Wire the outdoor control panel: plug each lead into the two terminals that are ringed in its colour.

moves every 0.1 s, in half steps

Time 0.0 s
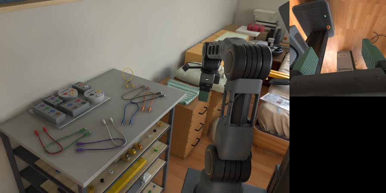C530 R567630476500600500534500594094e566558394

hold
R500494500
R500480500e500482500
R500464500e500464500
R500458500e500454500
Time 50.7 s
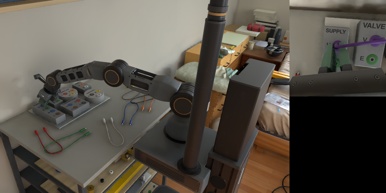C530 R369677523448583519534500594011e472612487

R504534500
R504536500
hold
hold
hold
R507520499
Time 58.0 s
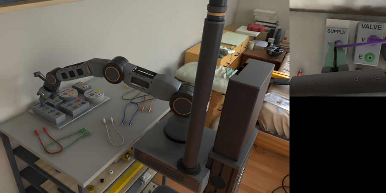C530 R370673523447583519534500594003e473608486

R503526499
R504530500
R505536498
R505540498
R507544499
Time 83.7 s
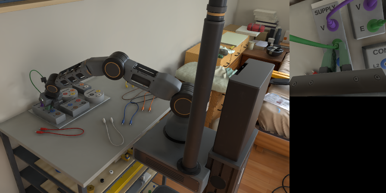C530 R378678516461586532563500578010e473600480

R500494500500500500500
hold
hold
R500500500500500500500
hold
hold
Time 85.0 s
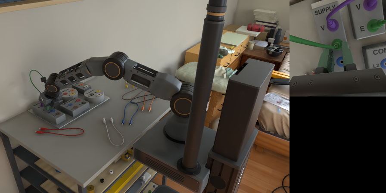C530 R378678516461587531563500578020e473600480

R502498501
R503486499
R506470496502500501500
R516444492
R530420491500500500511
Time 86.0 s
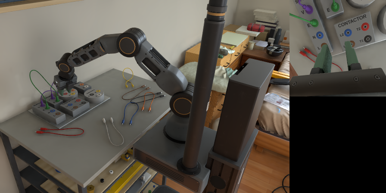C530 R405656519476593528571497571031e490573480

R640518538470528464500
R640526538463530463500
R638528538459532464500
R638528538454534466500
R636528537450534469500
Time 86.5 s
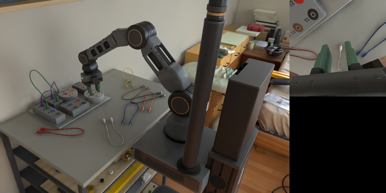C530 R441661529511599497585492551031e498570490

R633526535446536473500
R631526535444540479500
R629524534443540487500
R629524534443542492500
R624524534445542497500
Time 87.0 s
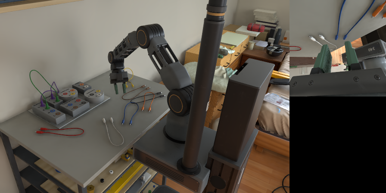C530 R475667539515582444598496522031e508578510

R618526534450542501500
R607530529457538504500
R595534522466534503500
R565532510478522502500
R533528499491510501500
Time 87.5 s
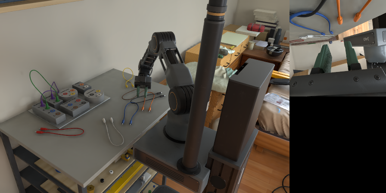C530 R501675545491557418599501490031e524589526

R510518496498502499500
hold
R500502500
hold
R498502499500500500492
R499514491
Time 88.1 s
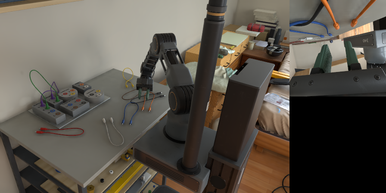C530 R502678545491556418599501489031e525591527

R499532480500502500500
R499542476
R498540478
R499534482
R499526487
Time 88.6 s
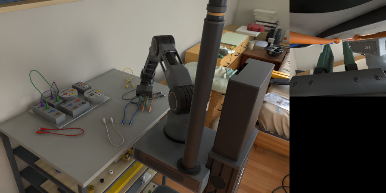C530 R502687539490556418599500488023e523594528

R499516491500502500500
hold
hold
hold
R500502500502500501477
hold
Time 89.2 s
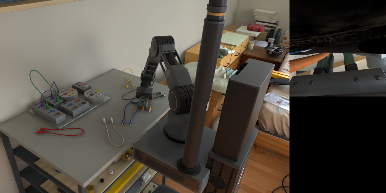C530 R502688539489556418599500487023e523594529

hold
R499502502
hold
hold
hold
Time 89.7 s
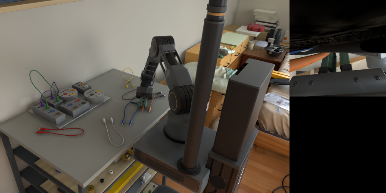C530 R502688539489556418599500487011e523594529

hold
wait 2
R496488498
R494470498502498501500
R483444489508492501500
R468424478519486501500
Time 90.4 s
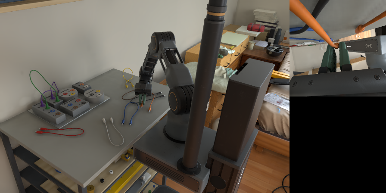C530 R500680537492560420600502491011e523589526

R448412468531480504500
R435406462543474507500
R434402466551472512500
R436394476556474517500
R444386490561480521500
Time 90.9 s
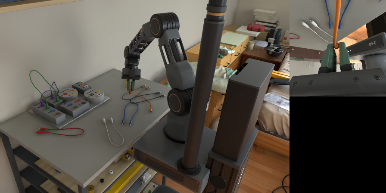C530 R483654529499588452598510516011e521562499

R451380504565484527500
R456374512565488531500
R463372517565490531500
R467370523562492532500
R468366526560494533500
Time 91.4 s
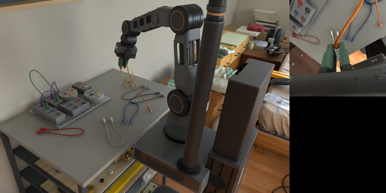C530 R473621533473596508591522536011e537549469

R470378526553496528500
R466390529546496525500
R462408534537496520500
R455430540529496514500
R441462549520494508500
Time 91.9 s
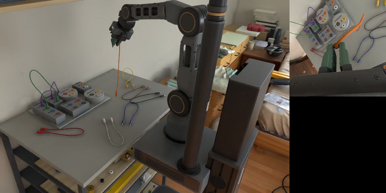C530 R462596542456581538585524548011e543548461

R428496559516494504500
R421536565510494498500
R421570565504494491500
R425594560502494486500
R429604557500494485500
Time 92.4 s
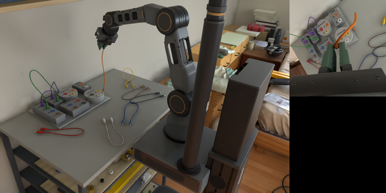C530 R442610558459582540583516554011e526552478

R432606554500494485500
R434608555500494485500
R435606553499494487500
R434608555501494487500
R434606555502494490500
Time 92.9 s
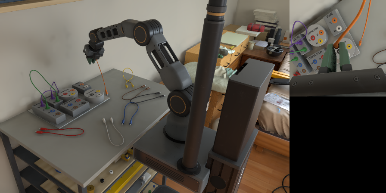C530 R425638572467587538581505558011e504570497

R435608553503496493500
R437608552506496496500
R440604551507498499500
R450594542508498501500
R461580531508498501500
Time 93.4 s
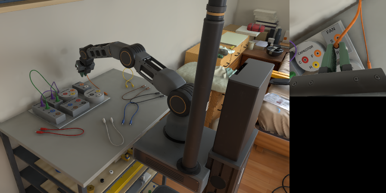C530 R409664584468585541580500561011e489600509

R477558519
R489544511
R497522503
R500508500
hold
hold
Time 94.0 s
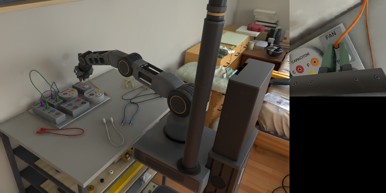C530 R407671586468585543579500561011e486612511

R502512501
R502524501
R502524501
R500516500
R500510500
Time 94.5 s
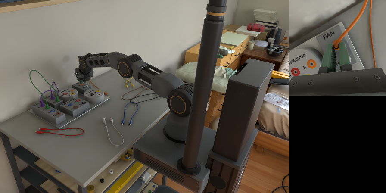C530 R407675586468585542579500561011e486614511

R500510500
hold
hold
hold
R500508500
R500514500
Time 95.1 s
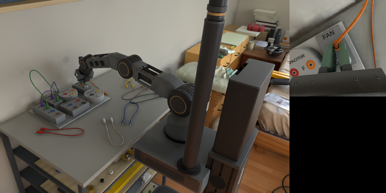C530 R407676586468584543579500561011e486614511

R503518499
R503522499
R503526499
R503528499
R503530497
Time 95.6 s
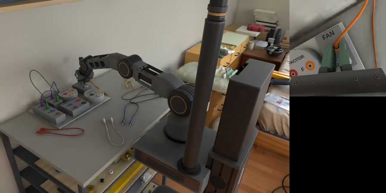C530 R407677586466583544579500561011e486614511

R503532497
R503534497
R505532498
hold
R505530498
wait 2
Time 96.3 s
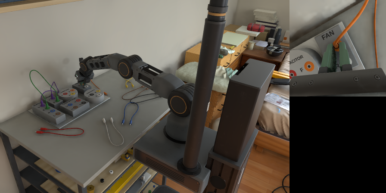C530 R407678586466583544579500561011e486614511

R503516497496500498500
R503502499500500500500
R501498498
R500494500
hold
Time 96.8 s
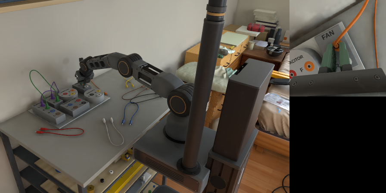C530 R407678586466583544579500561011e486613511

hold
R502494501500500500510
R502494501502500501509
hold
hold
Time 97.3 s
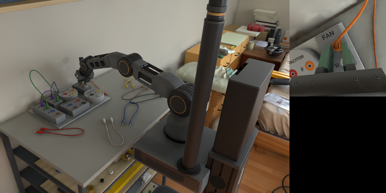C530 R407677586466583545579500561020e486612511

R501500498
R501492498
R504476495
R515454489497500497500
R532438481494500493511
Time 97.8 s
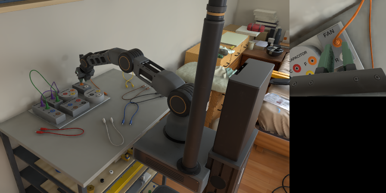C530 R409670585467584544579499561020e487606510

R565440473486498486500
R594460467479498476500
R610486465471496471500
R615508463465494468500
R616528466461494469500
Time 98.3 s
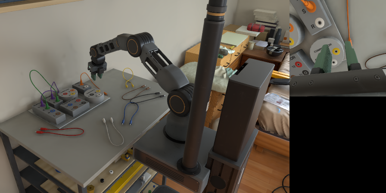C530 R435664576486596523576496564031e497586508

R610542470459494472500
R579560481465494479500
R546570493476496486500
R519562501486498492500
R503538503
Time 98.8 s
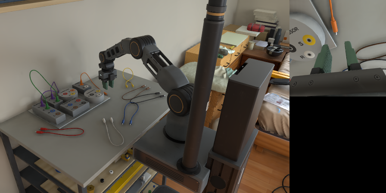C530 R449678573499600500574500568031e499591514

R498518504
hold
hold
hold
R489500511500486500488
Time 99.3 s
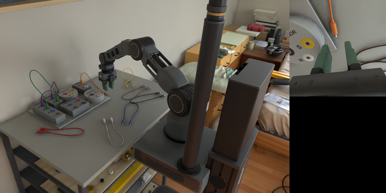C530 R449680574499600500573500568031e499593515

R478500521501472498500
R471500527499466497500
R474504526498468499500
R484522517500480500500
R495540507
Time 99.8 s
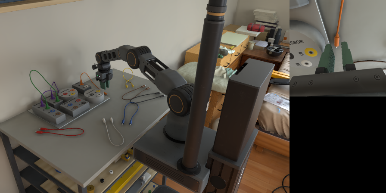C530 R443683579500600500555500584019e496605518

R498548499
R498544499
R500538500
R500528500
R502516501
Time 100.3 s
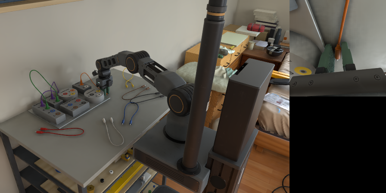C530 R443693579500600500555500584019e495612519

hold
hold
R500502500500500500481
hold
hold
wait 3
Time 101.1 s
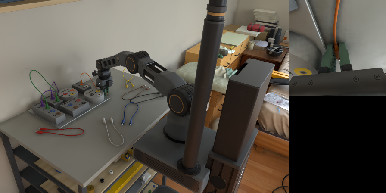C530 R443693579500600500555500583011e495612519

hold
hold
R502488501
R502470501502502501500
R501442498503516503500
R501424492506534507500
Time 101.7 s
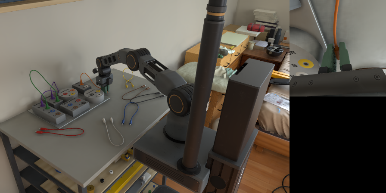C530 R444687579499600501559499581011e495606518

R510426476505552509500
R520442456503566508500
R527478444498570504500
R530510437495572502500
R533536436494572500500
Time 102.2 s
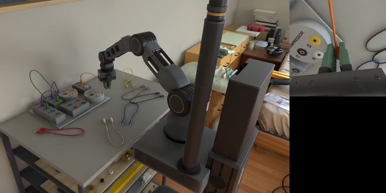C530 R449676568496600505593502536011e500585510

R534546434494572500500
R530556437493564497500
R527558446493550497500
R518550466494528498500
R509536484496510498500
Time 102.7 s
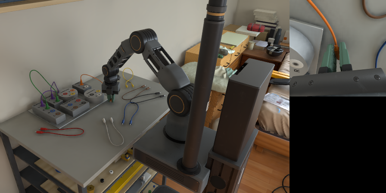C530 R456690554499600501599501487011e500582508

R502520496
hold
R500500500
hold
R500500500500500500510
R500500500500500500509
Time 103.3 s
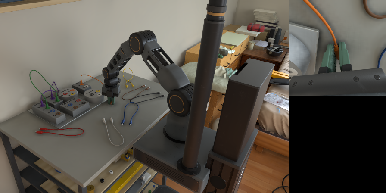C530 R456692553500600500599500487011e499584508

hold
hold
R500498500
R500488500
R501472503498502499500
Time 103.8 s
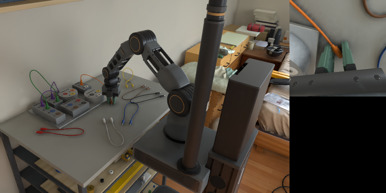C530 R456692553500600500599500487020e499583508

R502452505486506498500
R501438507471512497511
R501438509455514499500
R500442511442512504500
R501450513437508511500
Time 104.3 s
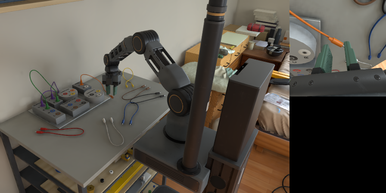C530 R457677555499595470597494479031e503586513

R501456513438502513500
R499472513446496516500
R497490512454494518500
R498514504461492516500
R500530496469490513500
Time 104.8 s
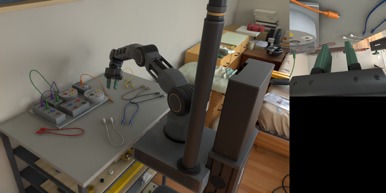C530 R456671558490571430599498483031e504607525

R499536491480494507500
R499532493492498503500
R500518496
hold
R500502500
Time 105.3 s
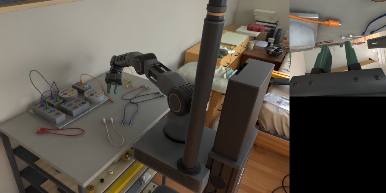C530 R456677557489564424599500486031e504617527

hold
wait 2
R500498500504494500500
R500494500508484501500
R498494499514470503500
R498498499520456504500
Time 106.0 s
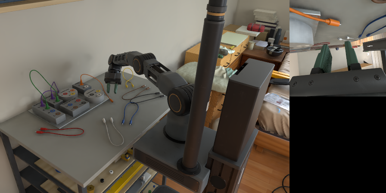C530 R456677557497568427600502498031e502616526

R498500499526444504500
R496500500530438506500
R496500500528440505500
R495502502526448506500
R497502503518462503500
